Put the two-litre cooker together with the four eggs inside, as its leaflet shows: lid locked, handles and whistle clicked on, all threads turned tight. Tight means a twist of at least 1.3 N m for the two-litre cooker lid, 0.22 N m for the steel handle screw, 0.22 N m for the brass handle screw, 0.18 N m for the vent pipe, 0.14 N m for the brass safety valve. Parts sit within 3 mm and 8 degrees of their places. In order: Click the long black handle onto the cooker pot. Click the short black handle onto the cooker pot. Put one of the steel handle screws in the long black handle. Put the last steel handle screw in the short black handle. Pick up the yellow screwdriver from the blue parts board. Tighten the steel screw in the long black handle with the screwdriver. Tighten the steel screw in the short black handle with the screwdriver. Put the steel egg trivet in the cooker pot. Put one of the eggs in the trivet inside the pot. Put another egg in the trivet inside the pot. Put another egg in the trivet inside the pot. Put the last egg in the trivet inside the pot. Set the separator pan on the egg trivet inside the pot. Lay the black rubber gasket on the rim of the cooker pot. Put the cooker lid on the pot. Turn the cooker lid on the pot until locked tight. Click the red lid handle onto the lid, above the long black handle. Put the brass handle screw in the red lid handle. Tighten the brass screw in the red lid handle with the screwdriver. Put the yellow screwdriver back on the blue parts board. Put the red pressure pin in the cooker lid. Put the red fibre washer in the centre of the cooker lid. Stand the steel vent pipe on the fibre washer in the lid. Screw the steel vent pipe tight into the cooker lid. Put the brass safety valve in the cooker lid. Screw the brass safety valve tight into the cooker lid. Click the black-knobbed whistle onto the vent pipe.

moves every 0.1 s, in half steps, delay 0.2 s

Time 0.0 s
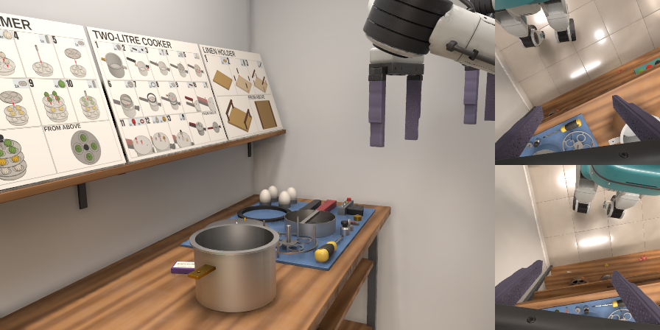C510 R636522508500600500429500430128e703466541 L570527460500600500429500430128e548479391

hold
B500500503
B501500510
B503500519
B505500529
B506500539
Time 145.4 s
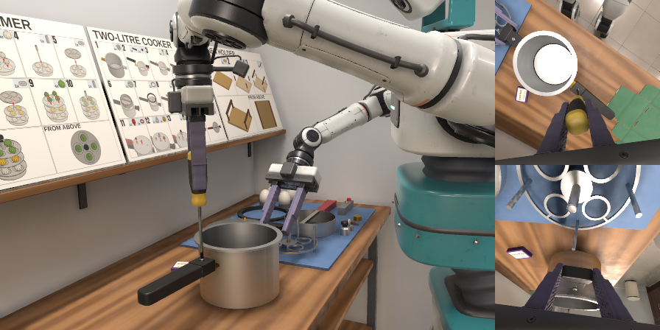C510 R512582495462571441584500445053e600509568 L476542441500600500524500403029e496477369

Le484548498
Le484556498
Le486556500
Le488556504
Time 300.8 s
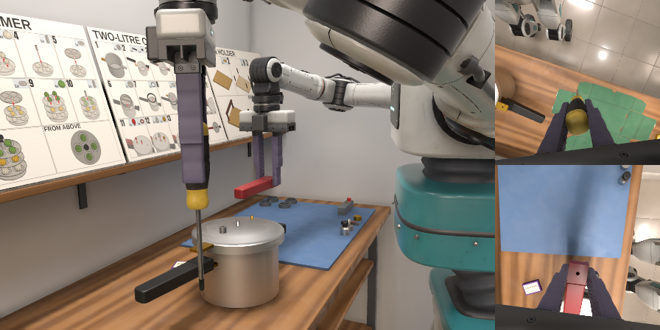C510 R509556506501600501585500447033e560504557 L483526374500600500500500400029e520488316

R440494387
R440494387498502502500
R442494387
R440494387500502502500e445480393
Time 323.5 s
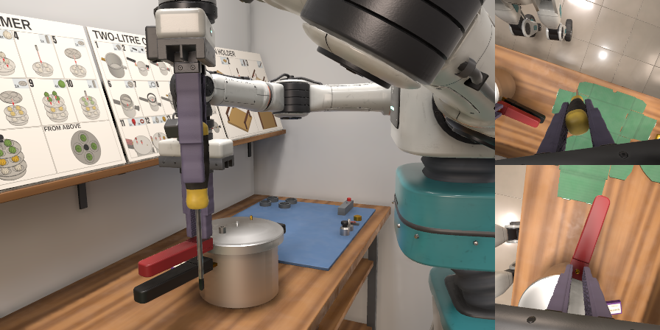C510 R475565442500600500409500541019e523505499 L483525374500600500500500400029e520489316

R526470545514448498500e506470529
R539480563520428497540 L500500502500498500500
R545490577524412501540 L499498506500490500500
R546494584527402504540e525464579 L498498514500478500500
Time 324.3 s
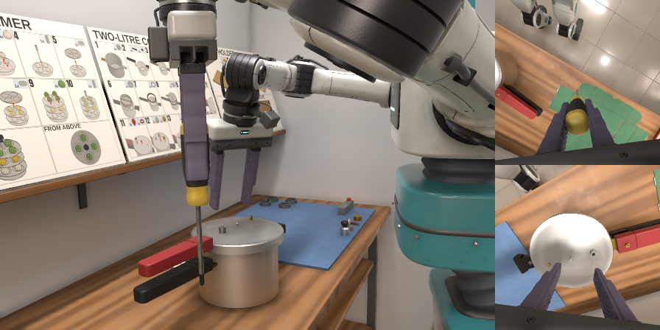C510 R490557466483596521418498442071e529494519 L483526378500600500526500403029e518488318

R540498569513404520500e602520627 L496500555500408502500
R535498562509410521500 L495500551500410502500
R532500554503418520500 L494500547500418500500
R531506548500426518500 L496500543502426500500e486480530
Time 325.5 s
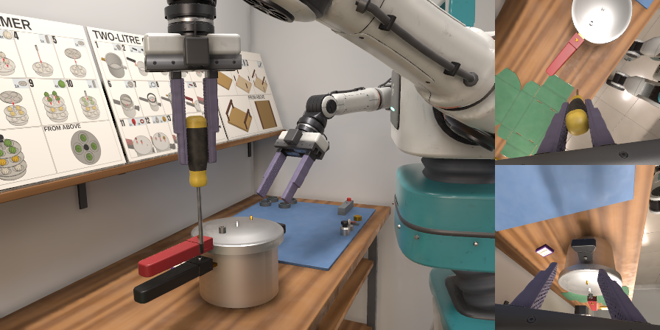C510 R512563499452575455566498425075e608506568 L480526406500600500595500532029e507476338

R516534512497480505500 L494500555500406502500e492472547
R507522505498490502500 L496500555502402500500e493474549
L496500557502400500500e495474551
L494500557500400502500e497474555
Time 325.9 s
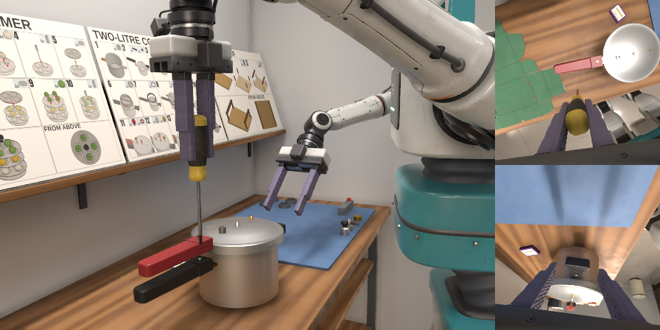C510 R517572503459571442581500442075e614507567 L479526417500600499553500585029e505470347

L494500557500402502500e500476557
L494498557500402502500e502478558
L494500557500400500500e504478560
L496500555502406500500
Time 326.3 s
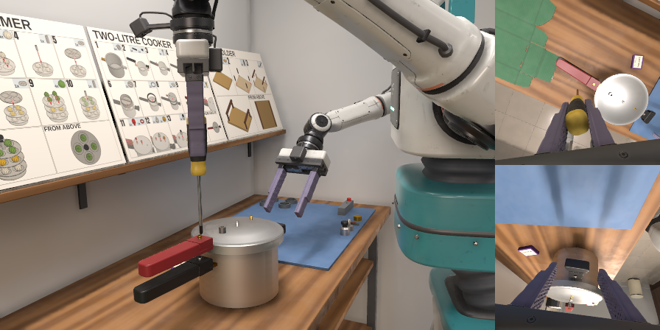C510 R518573503459570442582500442075e614507567 L477526430500600500481500598029e505464359

L495500549502416502500
L497500537500436502500
L497500523500458500500
L498498512500478500500
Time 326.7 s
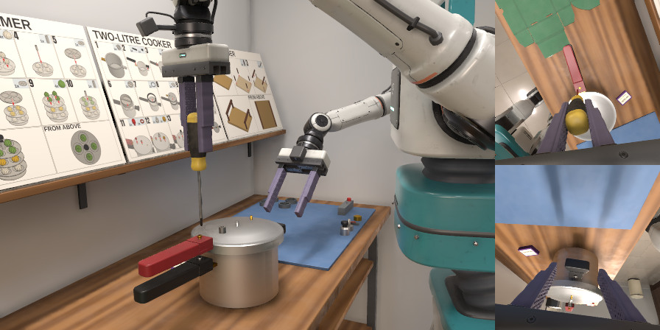C510 R517572503459571442582500442075e614507567 L476526441500600500424500566029e506460371

hold
hold
R500502498 L500500500500500500500
R497508494
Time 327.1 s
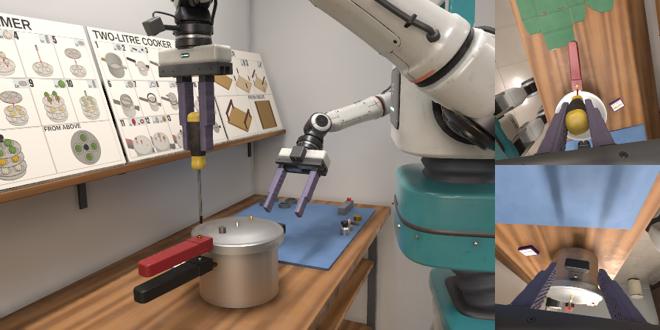C510 R518572503459571442582500442075e614507567 L476526444500600500416500554029e506460375

R492514489
R488522484
R483528478
R483528476
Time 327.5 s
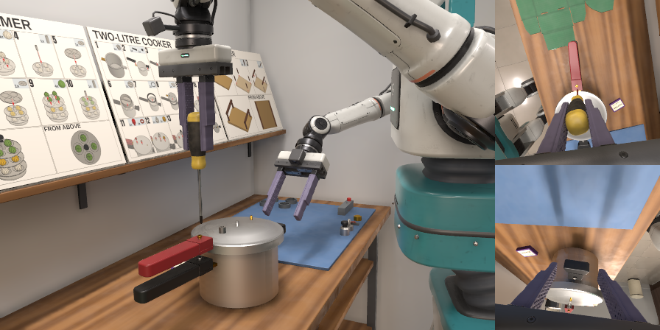C510 R516575501459571442582500442075e612508567 L476526444500600500416500554029e506460375

R485526480502500498500
R490520485
R495512491500500500500
R497504496
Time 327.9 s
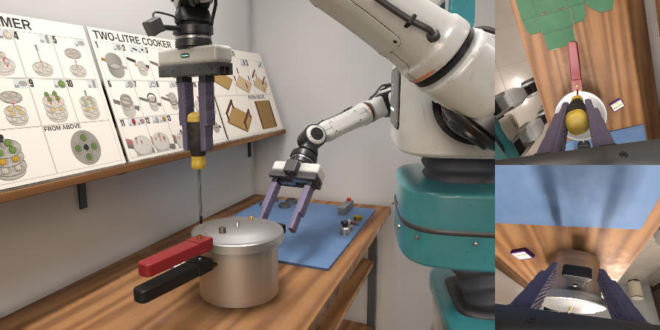C510 R513581496460571442582499443075e604509568 L476526444500600500416500554029e506460375

hold
R500500500
R500500500500500500460
R500500500500500500460
R500500500500500500460
hold
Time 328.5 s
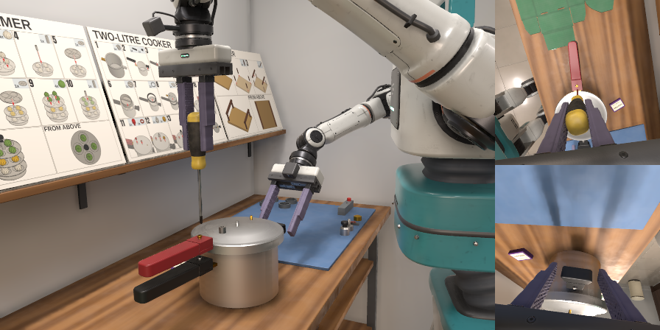C510 R512582495460571442582499443075e602510568 L476526444500600500416500554029e506460375

R500500500500500500460
R500500500500500500490
R500500500500500500490
R500500500500500500490
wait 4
L500502498
L499504494
L497508492
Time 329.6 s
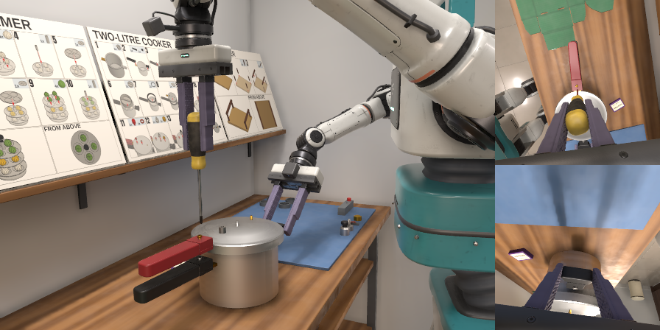C510 R512582495460571442582499443053e602510568 L476526444500600500416500554029e506460375

L497510492
L497516494
L499518496
L500518498502498500500
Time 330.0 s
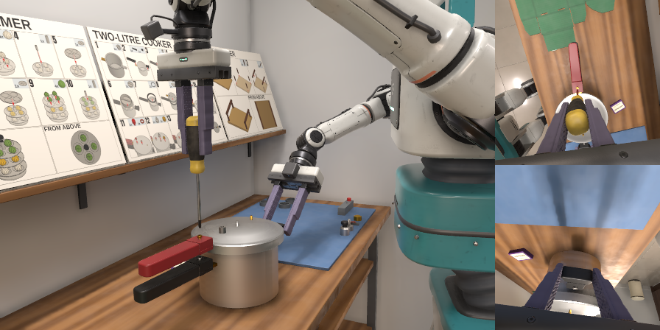C510 R512582495460571442582499443053e602510568 L475528442500600500416500554029e506460374

L500516500
L500512500500500500500
L500508502
hold
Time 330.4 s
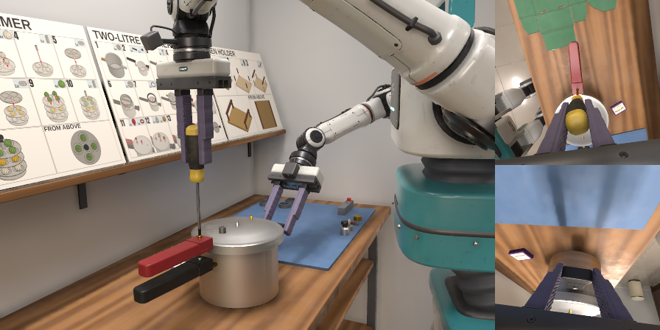C510 R512582495460571442582499443053e602510568 L475532442500600501415500553029e505461372

hold
L500510500500548500500
L500510500500596500500
L500510500500614498500
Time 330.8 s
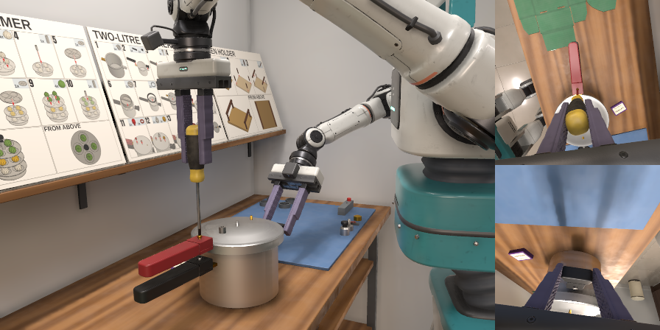C510 R512582495460571442582499443053e602510568 L475532442500600500418500557029e505462373

L500508498500614498500e487522492
L500508498502614498500e489522491
L500510498502616500500e487524492
L500510500500616500500
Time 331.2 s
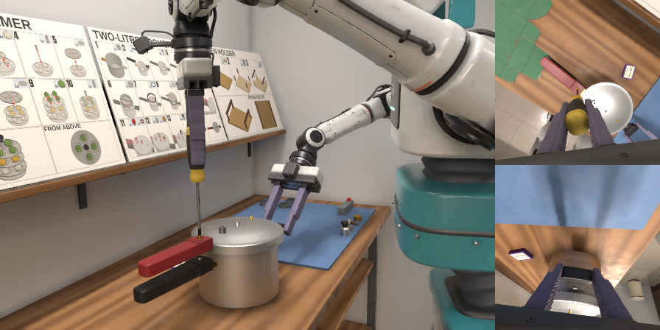C510 R512582495460571442582499443053e602510568 L475532442500600500487500599029e502466372

L500508500500614500500
L498508500500614498500
L498510500502616498500
L500508500502616498500
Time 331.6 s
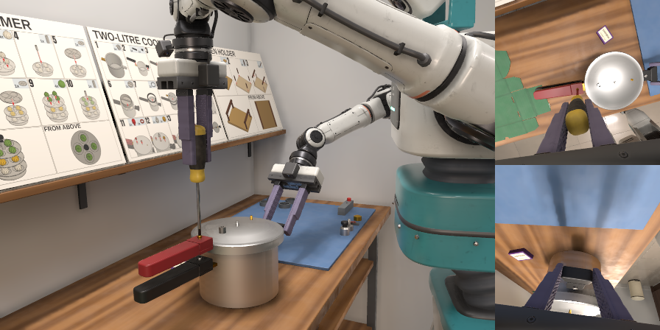C510 R512582495460571442582499443053e602510568 L475532442499600500567501575029e500470371

L500508500502616500500e492518497
L500508502500616498500e494516499
L500510502500614498500e492520501
L500508502500614498500e492522499
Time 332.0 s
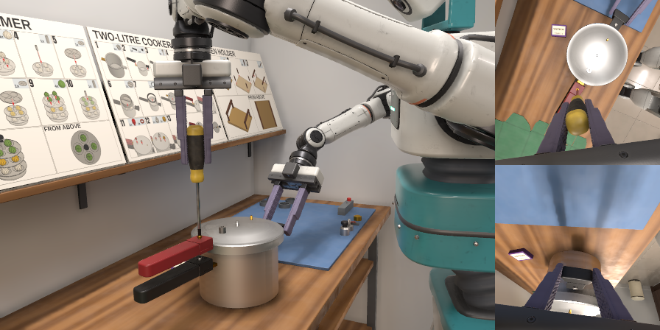C510 R512582495460571442582500443053e602510568 L475532442500600500600500498029e498475371

L500508500502616498500e492522497
L500508500502616498500e494520497
L500508502500616498500e494520501
L500508502500616498500e494518501
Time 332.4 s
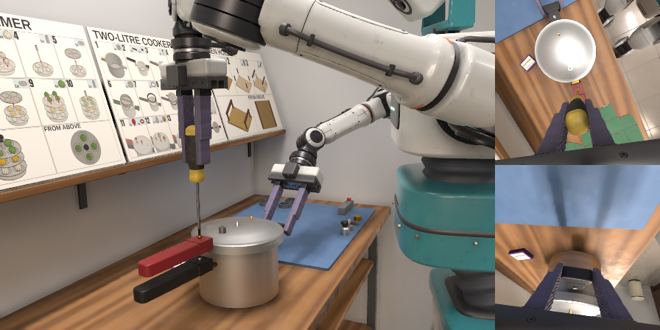C510 R512582495460571442582499443053e602510568 L475532442500600500564500423029e496478371

L500508502500616498500
L502508500500614498500
L502508500500614500500
L502510500500616498500
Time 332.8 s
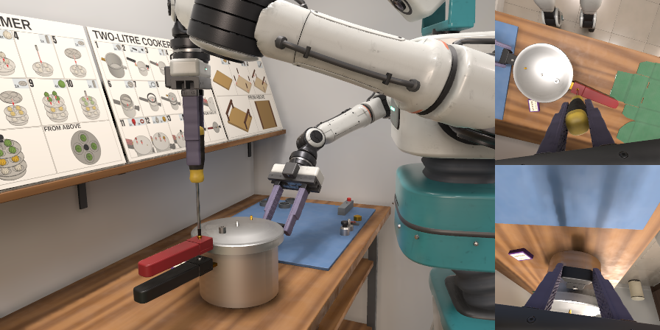C510 R512582495460571442582499443053e602510568 L475532442500600500483500401029e495481371

L500510500500608498500
L500508500500568498500
L500506500
L502490500500500500500
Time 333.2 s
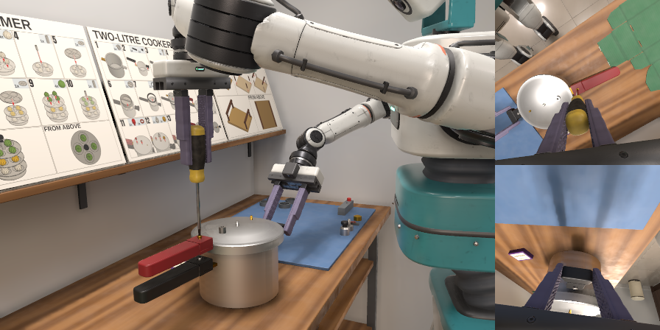C510 R512582495460571442582499443053e602510568 L475532442500600500418500443029e494484372

L502476500500484500500
L500474502500446500500e512460502
L500484500500406498500e516456496
L500492498500390500500e512470496
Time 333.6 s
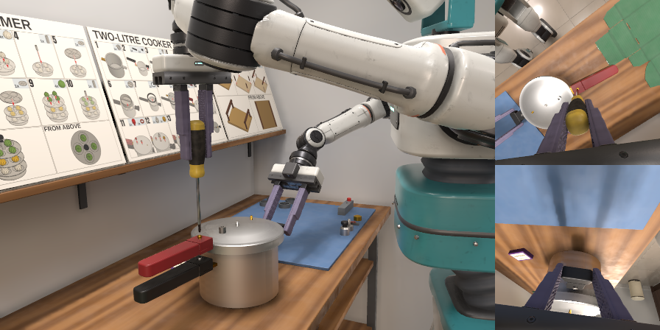C510 R512582495460571442582499443053e603510568 L475529442500600500422500438029e495483372

L498498498500388500500e508482497
L498500500500386500500
L500500502500386500500
L502500500500388500500
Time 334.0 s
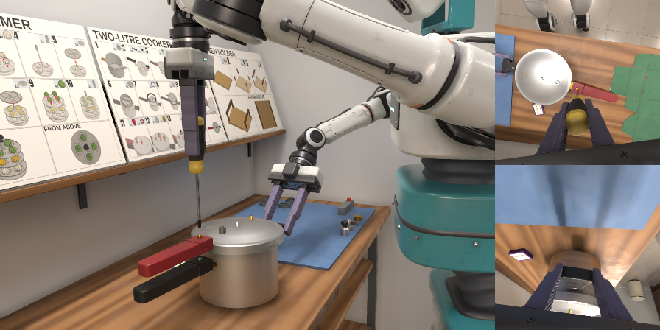C510 R512582495460571442582499443053e603510568 L475527442500600500492500400029e497476372

L500500498502388500500e508480497
L500498500502386500500
L502498500500386500500
L500500500500388500500
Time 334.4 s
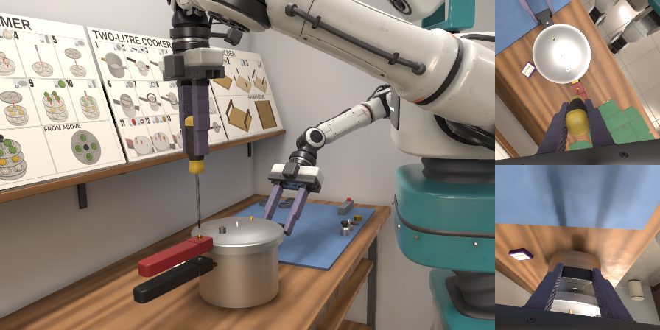C510 R512582495460571442582499443053e603510568 L475527442500600500570500429029e499473371

L500500500500388500500
L500500500500386500500e512476500
L502500500500386500500
L500498500500386500500
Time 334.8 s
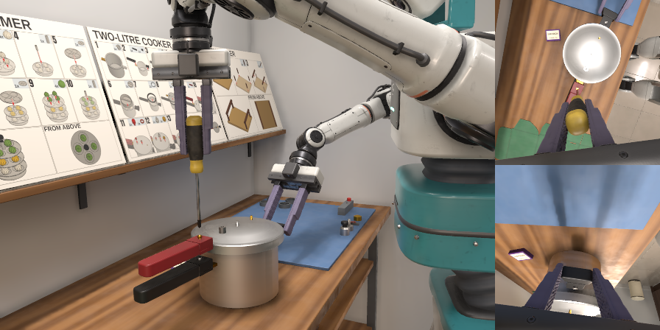C510 R512582495460571442582499443053e603510568 L475527442500600500600500506029e500469371

L500500500500386500500
L500500500500388500500
L500500500500388500500
L500498502500386500500
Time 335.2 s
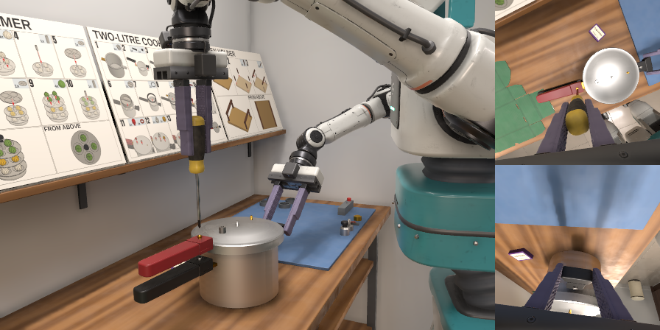C510 R512582495460571442582499443053e602510568 L475528442500600500560500580029e503465372

L500498500500394500500
L500500500500434500500
hold
hold
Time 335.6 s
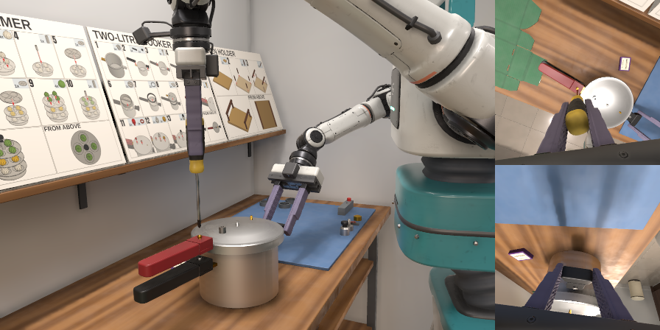C510 R512582495460571442582499443053e602510568 L475527442500600501486500599029e505461373

L500500500500500500500
hold
L500500500500492500500
L500500500500452500500
L500498500500418500500
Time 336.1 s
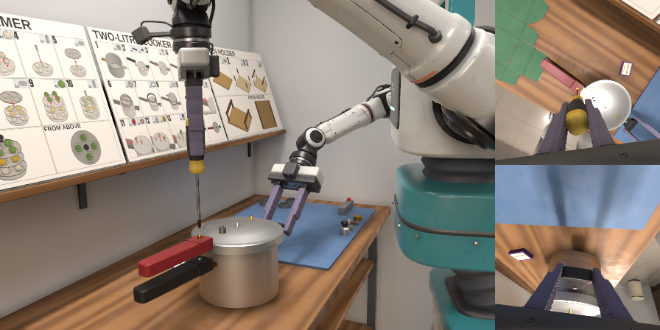C510 R512582495460571442582499443053e602510568 L475528442500600500481500598029e506460373

L500498500500438500500
hold
hold
L500500500500500500500
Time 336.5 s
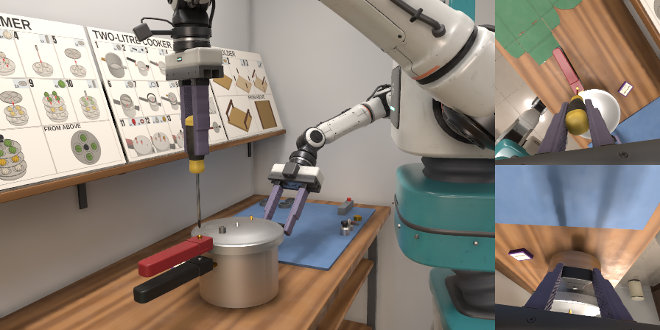C510 R512582495460571442582499443053e602510568 L475527442500600501443500582029e507458374

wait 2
L500502500
L500504500
L500510500
L500514500498500500500
L500518500
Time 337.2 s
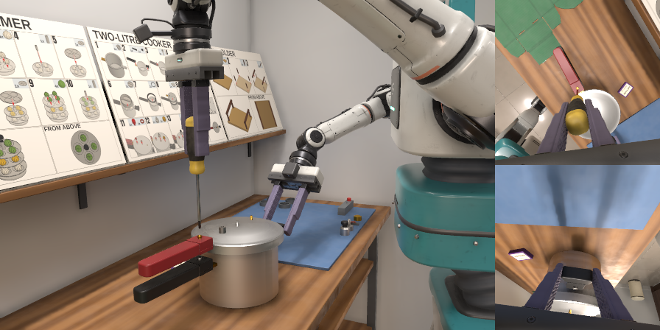C510 R512582495460571442582499443053e602510568 L475528442500600500443500582029e507458374

L500518502
L500514500
L500508500
L500508500
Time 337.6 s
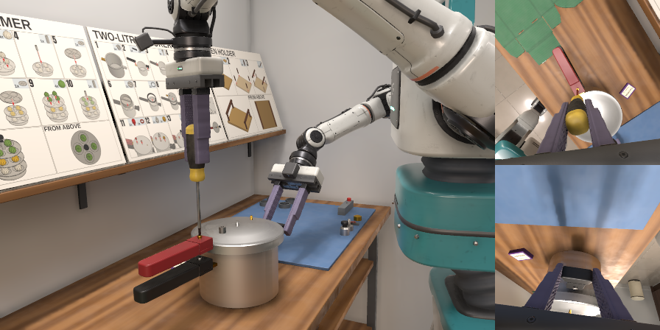C510 R512582495460571442582499443053e602510568 L475532442500600500443500582029e506459374

hold
hold
L500508500500546500500e495508497
L500508500500594498500e489518493
L500508498500614498500e483526490
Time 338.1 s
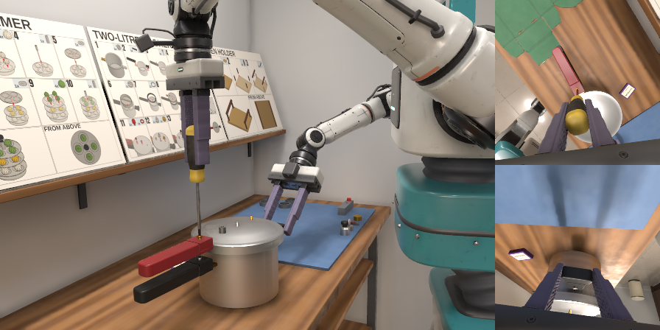C510 R512582495460571442582500443053e602510568 L475532442500600500443500582029e506459374

L500508498502616498500e482528488
L500508498502616498500e483526490
L500508500500616498500
L500508500500616500500
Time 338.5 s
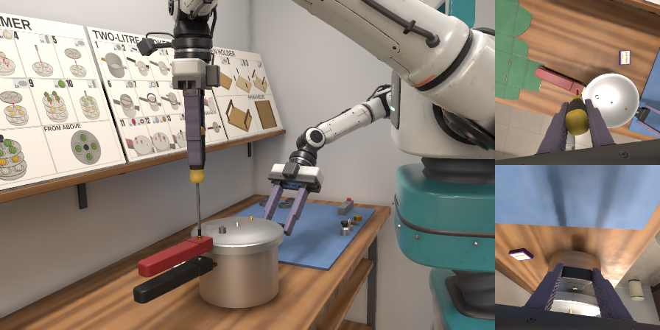C510 R512582495460571442582500443053e602510568 L475532442500600500516500599029e504463372

L500508500500614498500
L498508500500614498500
L498508500500616498500
L498508500502616498500e491520495
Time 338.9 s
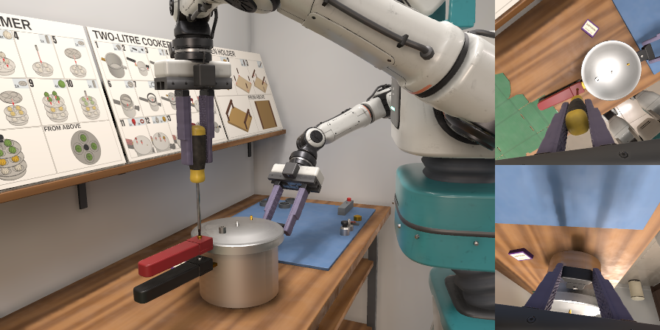C510 R512582495460571442582500443053e602510568 L475532442499600499585501552029e501468372

L498508500502616498500
L500508500500616498500
L500508500500616500500
L500508500502616498500
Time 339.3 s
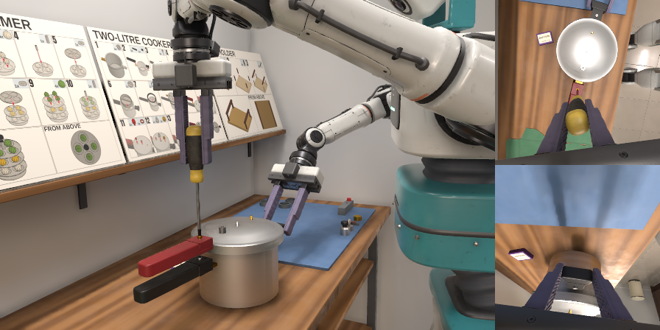C510 R512582495460571442582500443053e602510568 L475532442500600500595500469029e499473371

L498508500500616498500e492518501
L500508502500614498500e494516501
L500508502500614498500e494518501
L500508500500616498500e494518499
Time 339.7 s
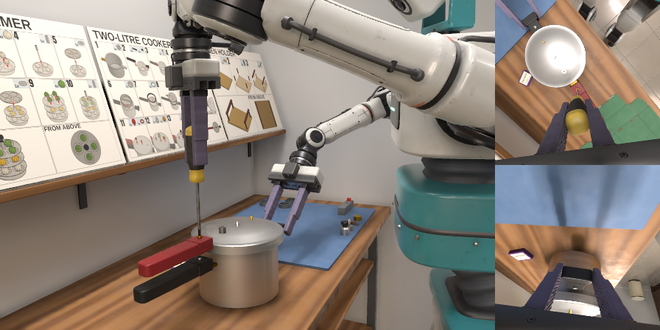C510 R512582495460571442582499443053e602510568 L475532442500600500538500408029e497477371

L500508500500616498500
L500508500500616498500
L500508500500608500500
L502508500500568500500
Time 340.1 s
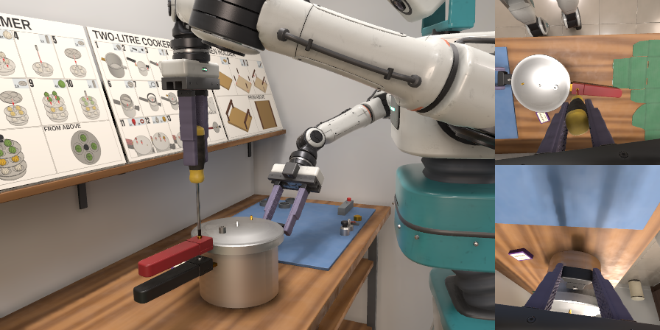C510 R512582495460571442582500443053e602510568 L475532442500600500455500411029e496480372

L500506500
L500490500500500498500
L500474500500484498500
L500472500500444500500
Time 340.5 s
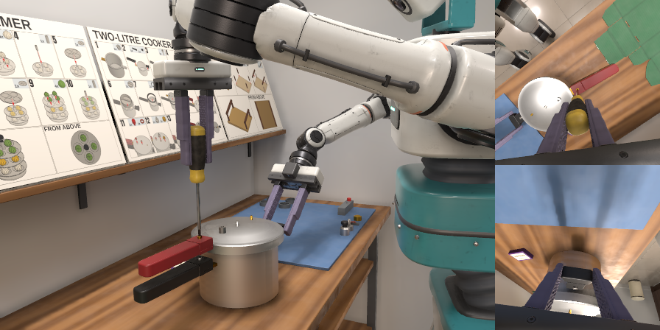C510 R512582495460571442582499443053e602510568 L475532442500600500417500444029e495482372

L500484500500406502500e508476499
L500496500500390500500e508478497
L500498500500388500500
L500500500500388500500
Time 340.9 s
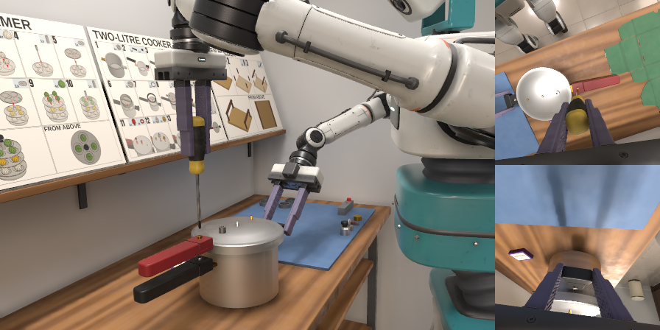C510 R512582495460571442582499443053e602510568 L475528442500600500445500416029e496478372

L500500500500388500500
L500500498500386500500
L500500498500386500500e510478497
L500500500500388502500
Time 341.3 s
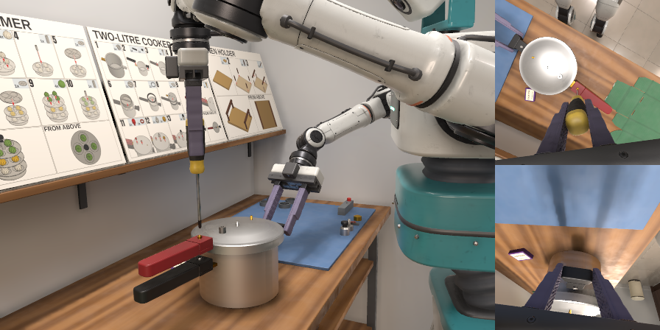C510 R512582495460571442582499443053e602510568 L475528442500600500527499404029e497475372

L500498500500388502500
L500498500502386500500
L500500500502386500500
L500500500500386500500e512476502
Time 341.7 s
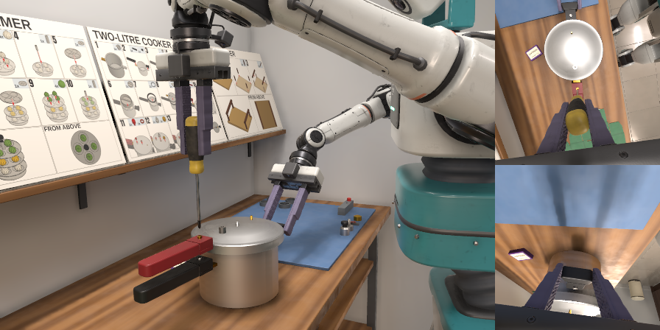C510 R512582495460571442582499443053e602510568 L475528442500600500590500457029e499471372

L502500500500388500500
L500498500500388502500
L500500500500386500500
L500500502500386500500
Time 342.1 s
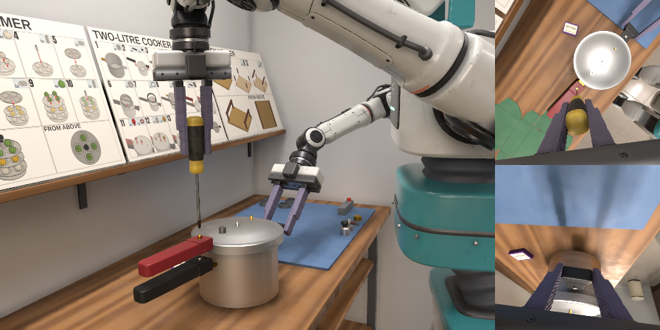C510 R512582495460571442582499443053e602510568 L475528442500600500592500540029e502467372

L500498500498386500500e517474510
L500498500500386500500
L500500500500388500500
L500500500500388500500
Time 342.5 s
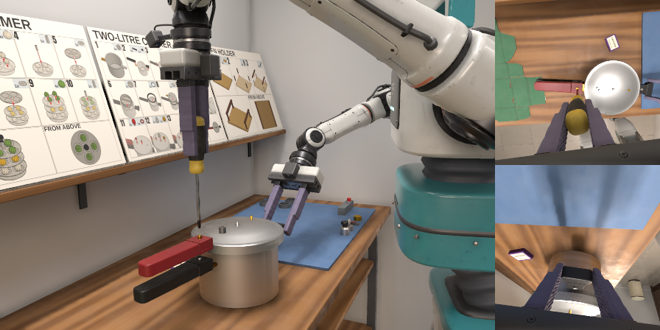C510 R512582495460571442582499443053e602510568 L475528442500600500529500596029e504462373

L500500502500394500500e520474511
L500498500500434500500
L500498500498476500500
L500500500
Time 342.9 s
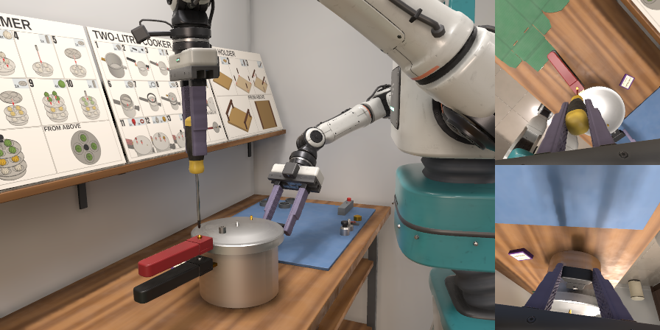C510 R512582495460571442582499443053e602510568 L475528442500600500449500586029e508457374

hold
hold
L500502500
L500506500502500500500
L502510498
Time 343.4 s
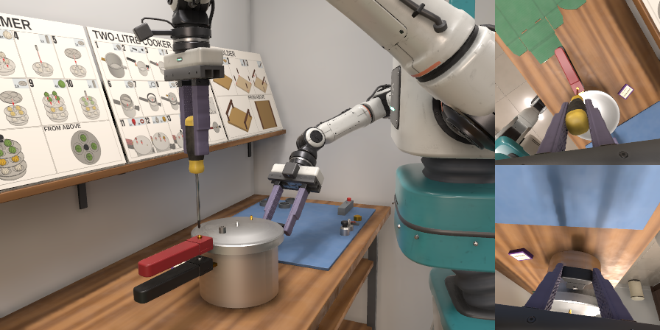C510 R512582495460571442582499443053e602510568 L475527442500600499440501580029e509456375

L502514498502502500500
L500518500
L500518500
L500514500
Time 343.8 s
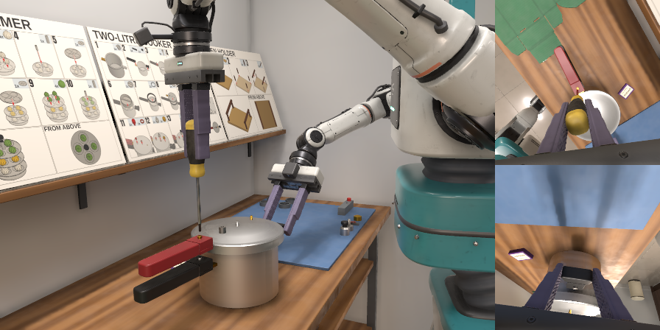C510 R512582495460571442582499443053e602510568 L476530442500600501441500580029e508457374

L502510500500500500500
L500510500
hold
hold
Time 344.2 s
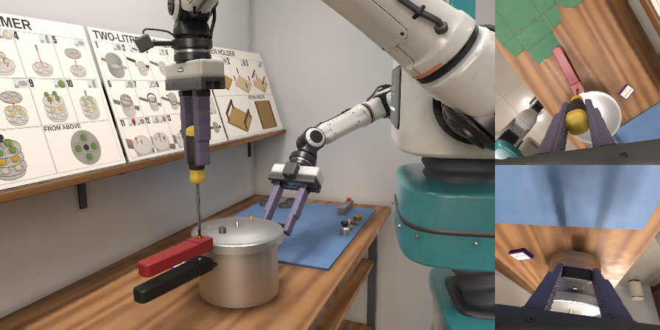C510 R512582495460571442582500443053e602510568 L475532442500600501441499581029e508457374

hold
L500510500500548500500
L500510500500596500500
L500510500500614500500
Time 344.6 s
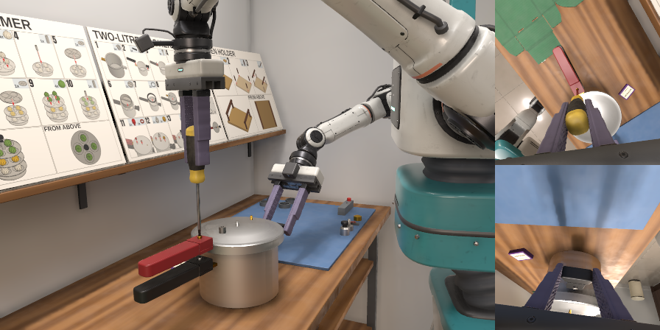C510 R512582495460571442582500443053e602510568 L475532442500600501441499581029e508458374

L500510500500614500500
L500510500500614500500e485524492
L498510500500616498500e487524492
L498510498502616498500e485526492
